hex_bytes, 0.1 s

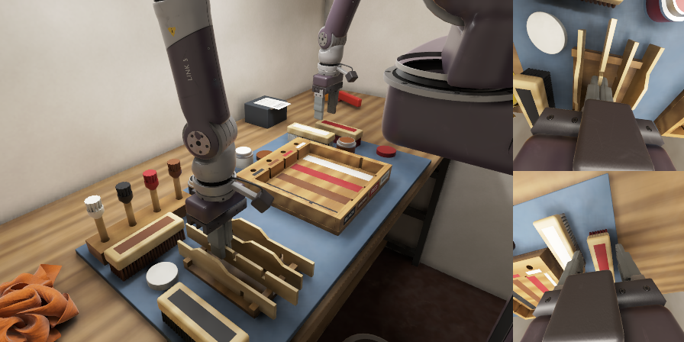R 212 380 1022, 0 100 1, 69 0 72, 62. L -72 423 456, 0 100 0, 64 0 77, 5. Base. Camera 1276, -1 50 87, 100 2 0

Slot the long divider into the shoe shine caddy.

8008008008008008005727FC81E73580180380EFFF800800800
